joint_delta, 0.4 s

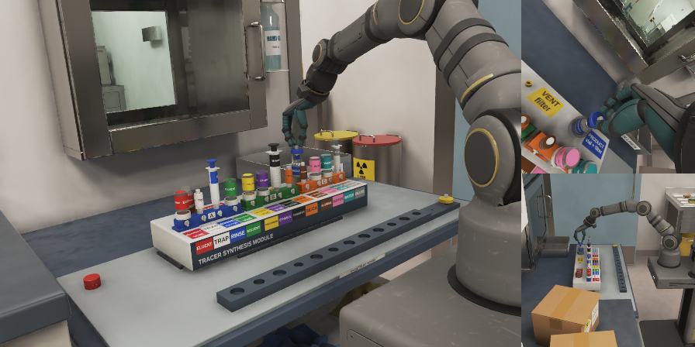R joints 32 42 17 67 4 38 -25, 631 -178 949, 0 0 -100, 100 -1 0, 15, tips 13 26 104, 20 52 106, 5 55 105. Torso joints 500. Base. Camera -151 530 1145, 77 -59 -25, -62 -78 -7

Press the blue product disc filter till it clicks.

R500501500503500496499495t500500500i501499499m501498500
